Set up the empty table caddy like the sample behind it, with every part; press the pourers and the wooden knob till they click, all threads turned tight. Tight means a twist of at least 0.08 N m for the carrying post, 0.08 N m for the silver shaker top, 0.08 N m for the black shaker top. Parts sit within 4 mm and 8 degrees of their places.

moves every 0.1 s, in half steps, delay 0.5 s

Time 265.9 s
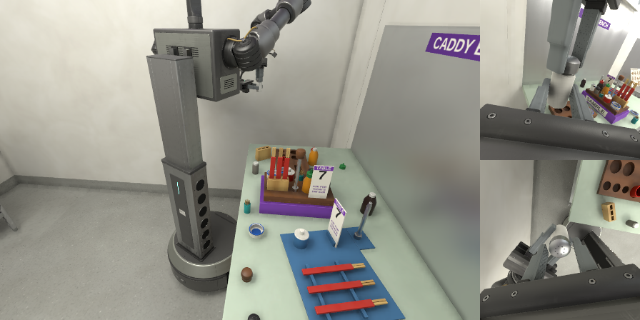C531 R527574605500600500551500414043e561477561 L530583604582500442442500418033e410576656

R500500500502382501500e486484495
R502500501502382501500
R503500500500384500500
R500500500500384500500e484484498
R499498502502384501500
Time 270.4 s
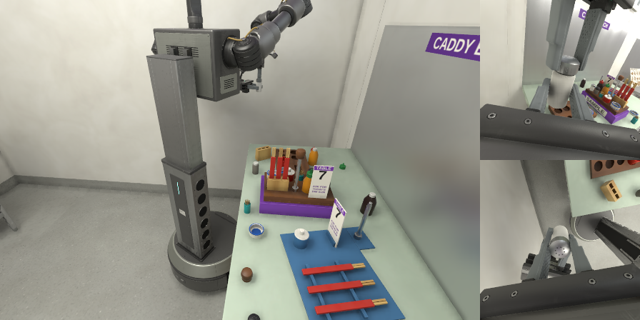C531 R527574606500600501483501401033e565482561 L529583604581500442442500419033e410577655

R500500500499618502500
R500500500499590502500e500502500
R500500500499542502500
hold
hold
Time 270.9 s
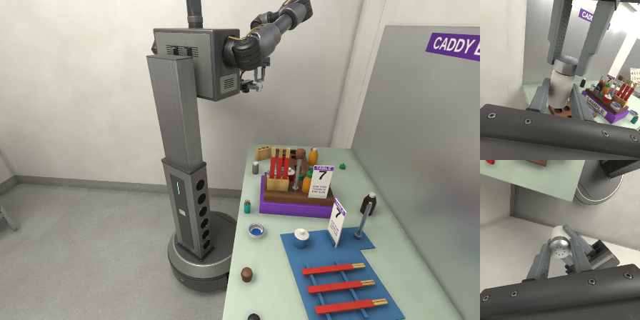C531 R527574606501600500402501482033e566485562 L529583604581500442442500419033e410576656

R498500499502500501510
hold
R500500500500500500500
hold
R500500500500492500500
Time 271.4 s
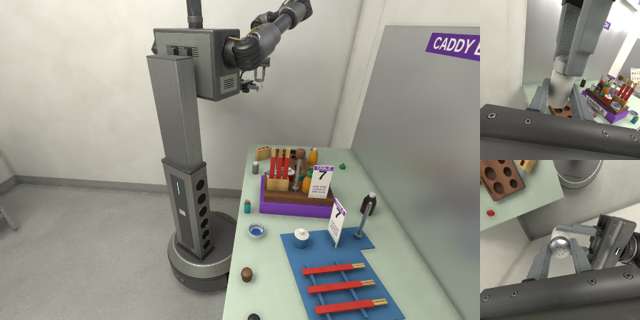C531 R527574606500600500402500522033e566485562 L530583604582500442442500418033e410576656

R498500499500452500500
R498500499500408500500
R498500499500386500500e492484497
R500500500502382501500
R500498500502384501500
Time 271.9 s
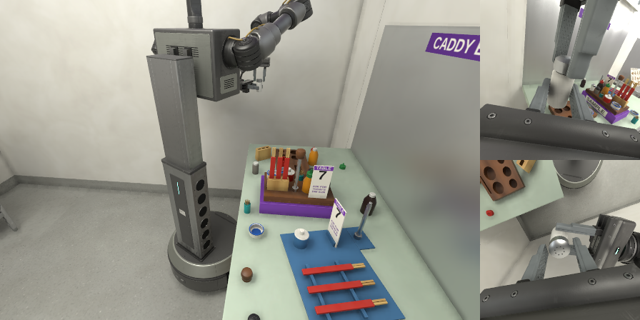C531 R527574606500600500402500520043e566485562 L530583604582500442442500418033e410577656

R498500499500384500500e490482497
R498500499501384498500
R498498499501384498500
R498498499500382500500e490484497
R501500498500382500500
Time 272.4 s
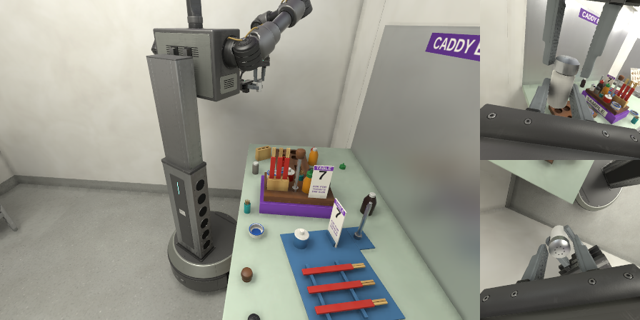C531 R527574606500600500430500429043e565482561 L530583604582500442442500418033e410577656

R501500498502384501500e489482495
R501500498502384501500
R500498500500384500500
R498500499500382500500e487484498
R500500500502382501500
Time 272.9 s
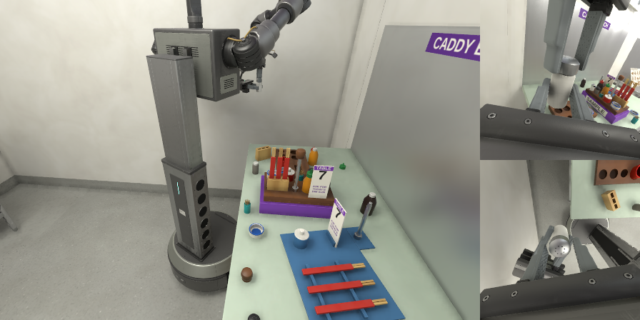C531 R527574606500600500532500405043e562478561 L530583604582500442442500418033e410576656

R500498500502384501500
R501500498500384500500e487484498
R501500498500384500500
R500500500502382501500
R500500500502382501500e484484498
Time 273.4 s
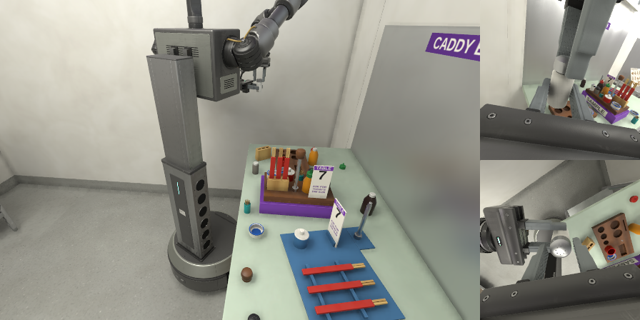C531 R527574605500600500599500485043e559473560 L530583604582500442442500418033e410577656

R500498500502384501500
R500498500500384500500e500500500
R500500500500384500500
R502500501502384501500
R500500503502382501500
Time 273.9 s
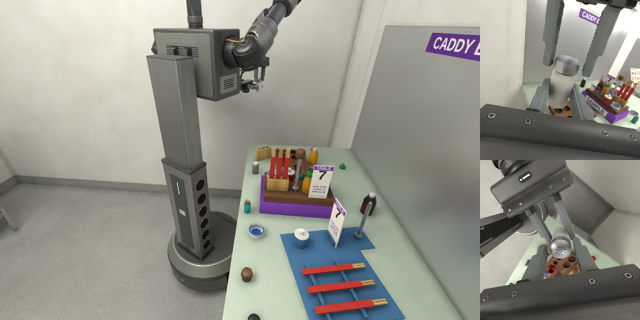C531 R527574605499600500566501575043e556471560 L530583604582500442442500418033e410577656

R499500502500390500500e480484500
R498498499501432498500
hold
hold
hold
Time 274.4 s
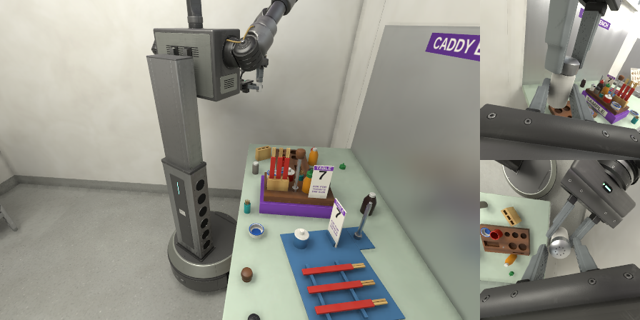C531 R527574606499600500453500588043e553468560 L530583604582500442442500418033e410577656

hold
R500500500
R499500502
hold
hold
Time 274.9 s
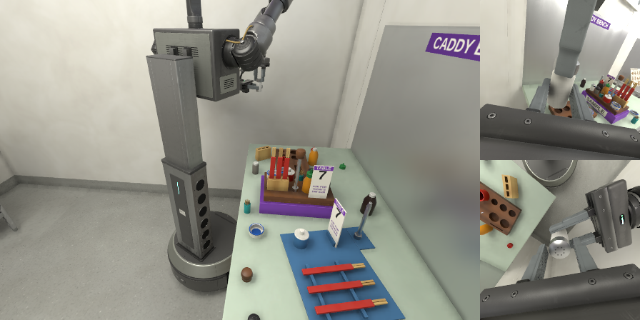C531 R527574606500600500429500571043e551466560 L529583604582500442442500418033e410577656

hold
R503500500500500500486
hold
R500500500
hold
R498500499500526500500
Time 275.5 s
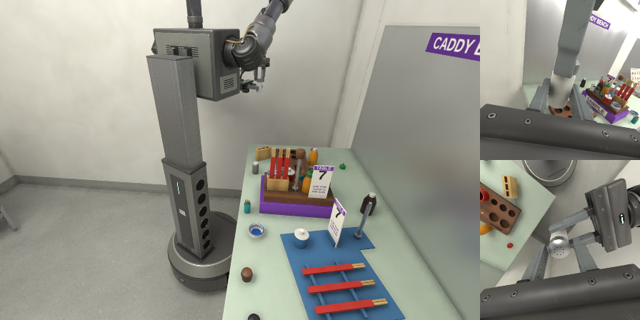C531 R527574606500600500430500571043e551466560 L530583604582500442442500418033e410577656

R498500499500572500500
R500500500499604502500
R500502500499616502500e517514500
R500502500500618500500
R498500499500616500500
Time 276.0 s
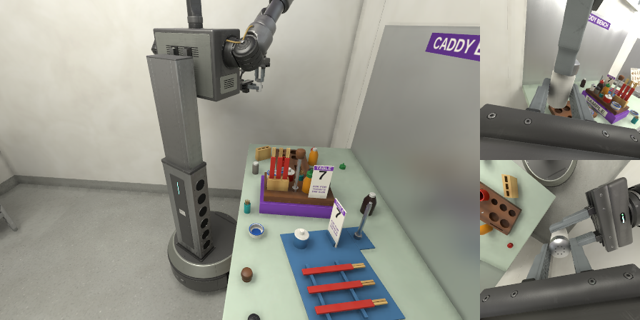C531 R528574606500600500430500571033e551466560 L530583604582500442442500418033e410577656

R498500499500618500500
R498500499497616500500e513514502
R498502499497616500500
R498500499500618500500
R498500499500618500500e514514501
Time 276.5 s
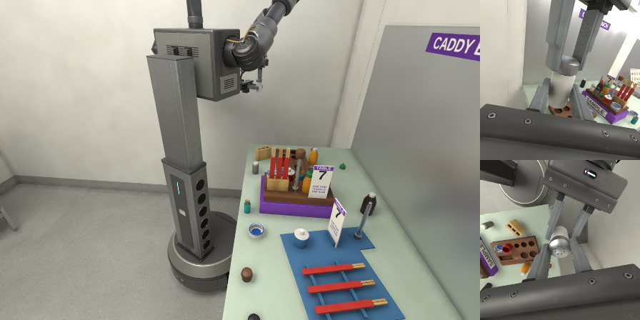C531 R528574606500600500512500599033e555470560 L530583604582500442442500418033e410577655

R498500499499616502500
R497500500499616502500
R499502502499616502500e510516503
R499502502499618502500
R499500502500616500500
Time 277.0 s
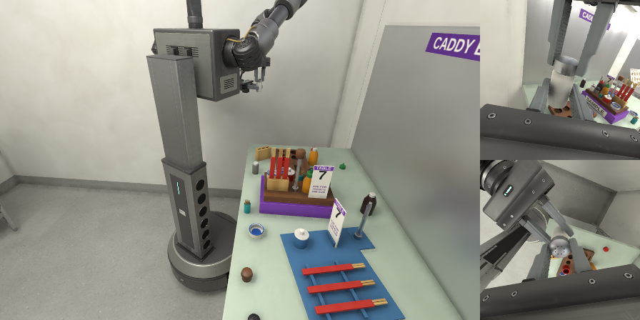C531 R527574606500600500597500523033e560475560 L529583604582500442442500418033e410576656

R500500500500618500500
R500500500500618500500e510514503
R500502500500618500500
R500502500500618500500
R500500500499618502500e506514502
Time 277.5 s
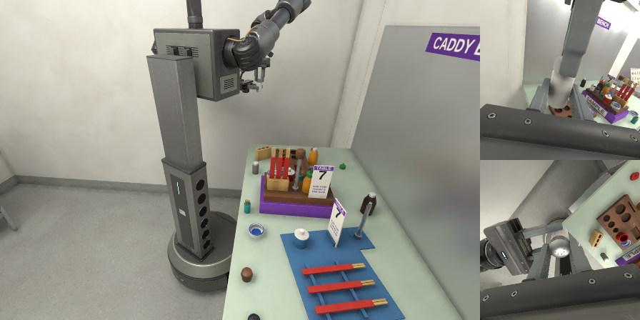C531 R527575606500600500573500432033e562478561 L530583604582500442442500418033e410577656

R500500500499616502500
R500500500497616500500
R500500500497616500500e505514506
R500502500499618502500
R500502500500616500500e500500500
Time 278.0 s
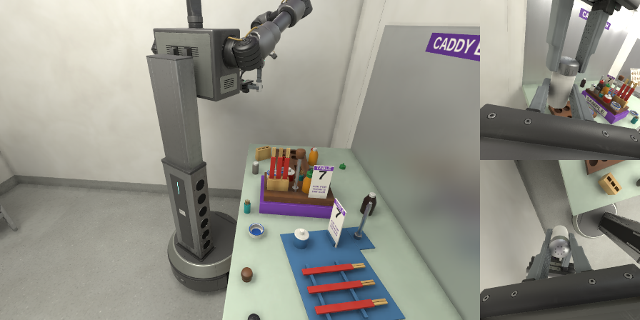C531 R527575606500600501462501408033e566484562 L530583604582500442442500418033e410577656

R500500500499590502500e495490496
R500498500499546502500
hold
hold
L501500498500498500527
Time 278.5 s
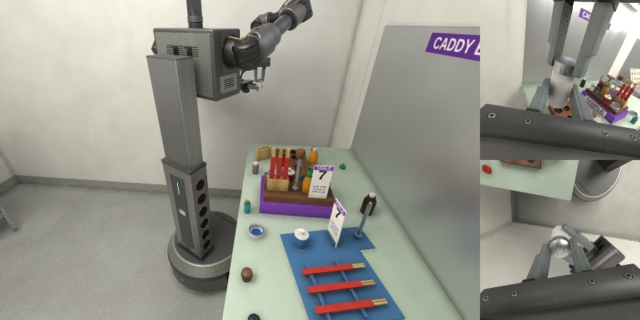C531 R527575606500600500400500492033e567486563 L529583604581500442442500419033e410576656

hold
hold
R498500499
L496500502
L486500509
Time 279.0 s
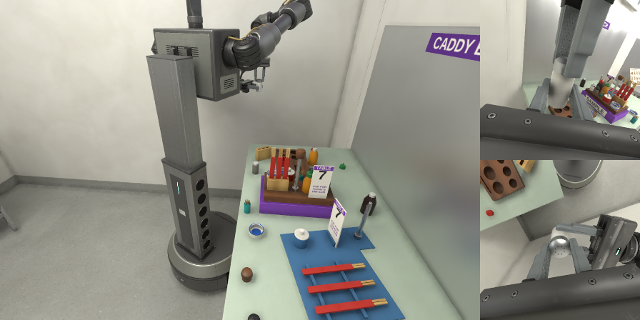C531 R527575606500600500402500522033e567485562 L530583604581500442442500419033e410576656

L474500518
L460500528
L453500530
L461500526
R501502498 L472498519
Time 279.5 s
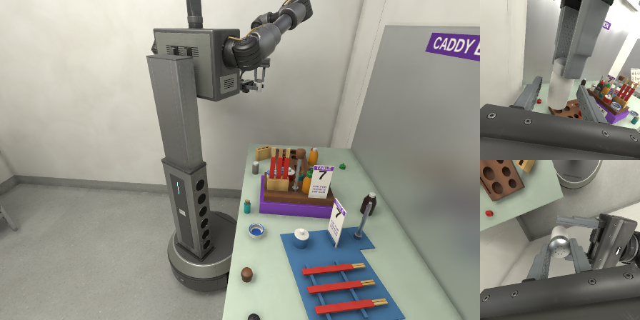C531 R527575606500600500403500522033e567486562 L529583604582500442442500418060e409576656

R509514487 L477494515508502506500
R517530473500498500500 L473488513518502513500
R528550458500496500500 L460482518529502521500
R534568446500496500500e544540477 L444478523537502527500
R537582438500496500500e549550474 L432474530544504532500
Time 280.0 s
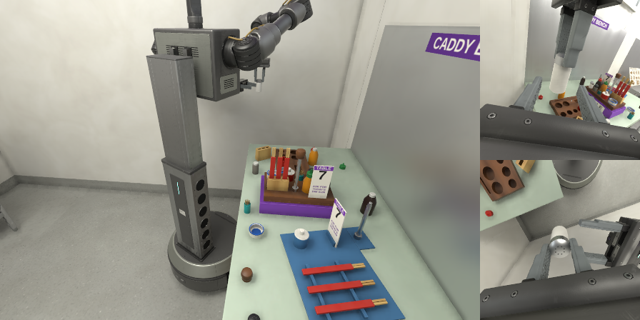C531 R527575606500600500403500522033e567486562 L519583611582500443443500418060e398574658

R541588433500494500500e551560470 L425474532546508536500
R541590433500494500500e552566466 L423474535547510537500
R544590433500496500500e547568462 L424474537546512538500
R544590433500496500500e546570457 L421472537545512540500
R542588432500494500500e541572453 L420470536545514540500
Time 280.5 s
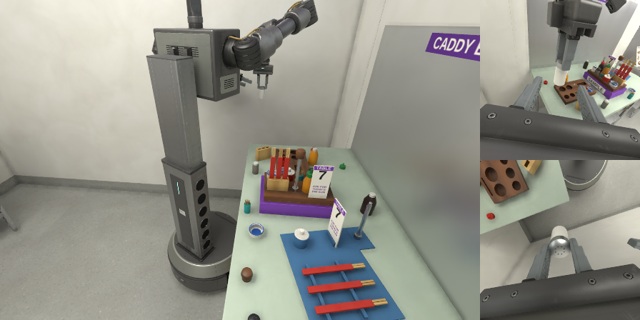C531 R534588596500600500402500520033e577495557 L508579617579528445441510420060e389553666

R542588432e540570448 L420470536542516540500e518386496
R541588433500496500500 L419468537541518542500
R542590434500494500500e537586425 L417466539540518544500e530386482
R542588434501494498500e530586418 L420468536538518543500e531380471
R540582438501496498500 L424468534534518542500e527378463
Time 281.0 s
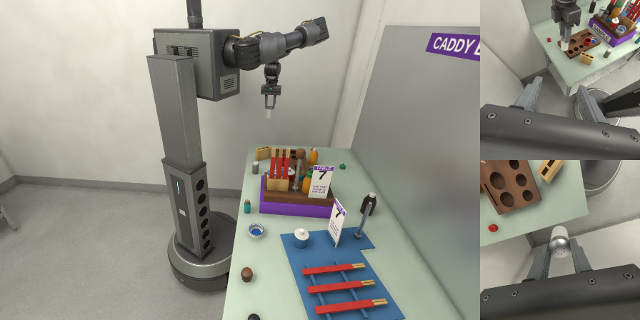C531 R544610580499600500401500516033e587511549 L489572626560568458430519431060e387528669

R533568447500496500500 L432470530529516538500e527392460
R521550464e508544449 L448478524521512530500e525422466
R512532479e503538458 L465488517513508519500e519452477
R506516492e502522477 L481498509e511478488
R501504498 L493500503502502504500
